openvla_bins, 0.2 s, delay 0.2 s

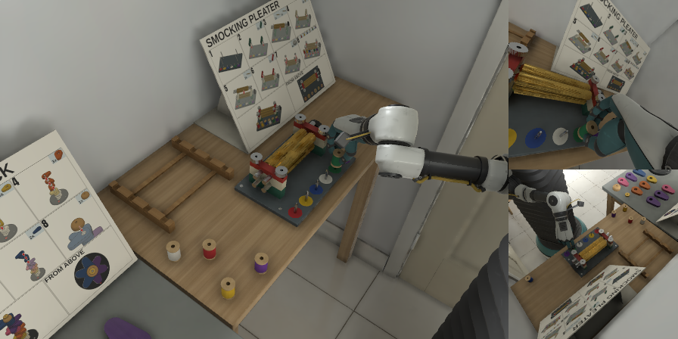R 199 -38 1065, -9 61 78, -38 -75 54, 20, tips 15 28 124, 24 63 125, 6 63 125, -10 42 56, -22 41 51. Base. Camera 789, 3 -70 -71

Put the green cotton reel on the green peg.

128 131 130 128 128 128 12 128 128 128 128 128 128 128 128 128 128 128 128 128 129 128 128 128 128
